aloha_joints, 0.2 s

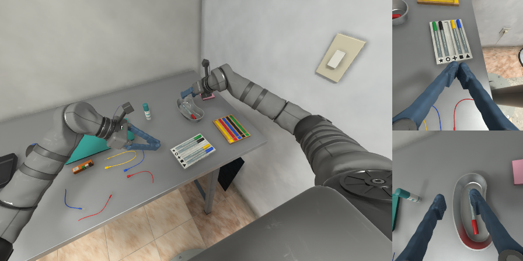R joints 45 47 -42 92 -145 63 13, 721 -296 132, 71 25 -66, 12 -97 -23, 45. L joints 48 21 -49 97 -126 96 -72, 491 -62 133, -13 -70 -71, -98 18 0, 0. Camera 91 -34 625, 60 -29 -74, -43 -90 0
[0.844, 0.363, -0.851, 1.693, -2.204, 1.674, -1.256, 0.00, 0.791, 0.821, -0.732, 1.604, -2.534, 1.103, 0.230, 0.36]

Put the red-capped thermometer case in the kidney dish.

[0.844, 0.363, -0.852, 1.693, -2.204, 1.674, -1.256, 0.00, 0.789, 0.821, -0.726, 1.600, -2.520, 1.097, 0.225, 0.36]
